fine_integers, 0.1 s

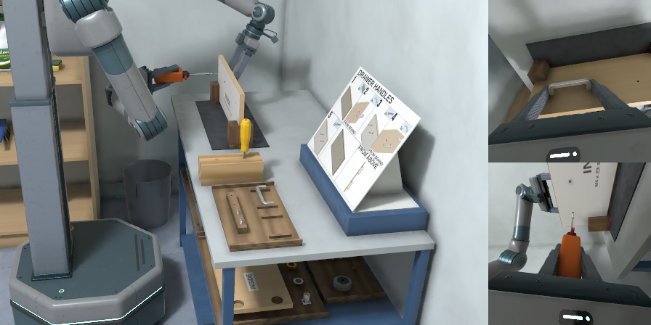R 368 264 143, 87 47 13, 0 26 -97, 42. L 575 205 147, -43 0 -90, 0 -100 1, 105. Base. Camera 160 -1990 902, 19 87 -45, 98 -20 3
36775,26436,14275,-11773,8939,-6935,4182,57488,20472,14731,30599,-88,-6918,10531,0,0,0

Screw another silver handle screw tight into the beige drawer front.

37126,26379,14372,-11771,8932,-6939,3146,57461,20419,14715,30621,5,-6908,9536,5,-10,1
